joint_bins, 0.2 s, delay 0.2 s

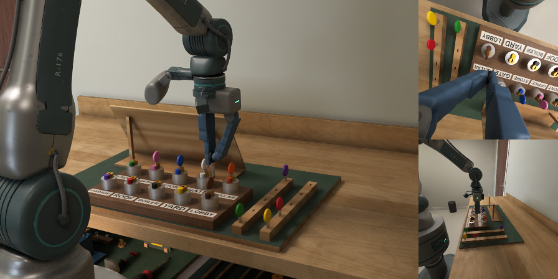R joints -13 11 117 0 52 -7, 456 96 123, 0 0 -100, -34 94 0, 4. Torso joints 114. Camera -228 -723 498, 61 74 -30, 76 -65 -5

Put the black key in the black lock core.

109 125 134 130 126 145 0 128
